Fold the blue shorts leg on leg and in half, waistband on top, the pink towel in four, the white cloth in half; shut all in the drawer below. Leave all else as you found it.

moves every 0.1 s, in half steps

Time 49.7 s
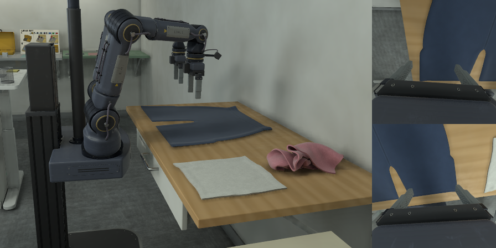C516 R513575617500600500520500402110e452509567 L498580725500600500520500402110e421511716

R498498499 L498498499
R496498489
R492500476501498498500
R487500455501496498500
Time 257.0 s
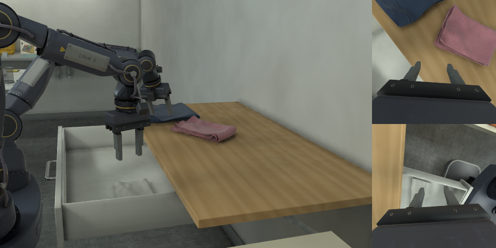C516 R465592492500600501421501439050e398506459 L483596621525592529590488459068e391532594

R505486467500478500500 L556506562514520489500
R506488465498478499500 L558510563513520488500
R509488464498476499500 L563514563511522487500
R509488464500476500500 L563516563511522487500
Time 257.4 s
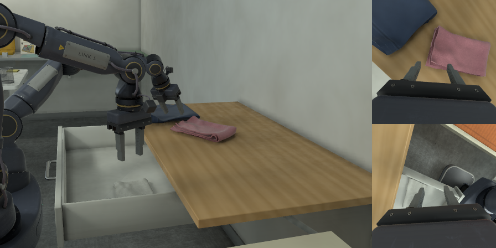C516 R467590485501600500432500426050e399506453 L496598635537587532582486444068e398542598

R508488466500480500500 L558518558511520487500
R505490471500482500500 L553516551508516488500
R504492478500486500500 L541512538507512490500
R504496484500492500500 L528508525505508494500
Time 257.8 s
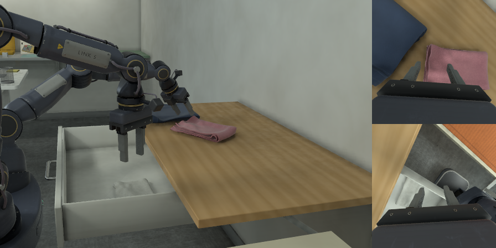C516 R468588479500600500443501418050e400505448 L507602646547582532573485434068e406553600

R500498491500496500500 L514502512
L504500502501502498500
hold
L496496498
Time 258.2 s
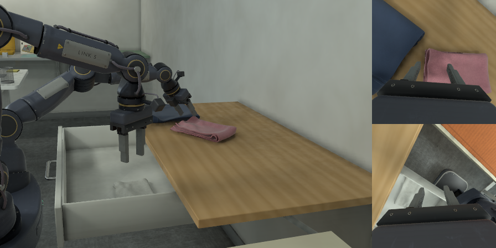C516 R469588478500600500445500417050e400505447 L509603648548581532571484432068e408556600

hold
L496500498
L498506499
L498510499
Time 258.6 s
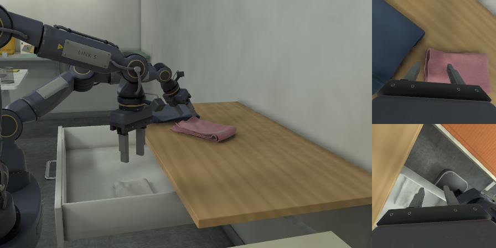C516 R469588479500600500444500417050e400505448 L509603648549581532572484432068e408556600

R499498497 L497514496
L497516496
L497516496
L497520496e498512508
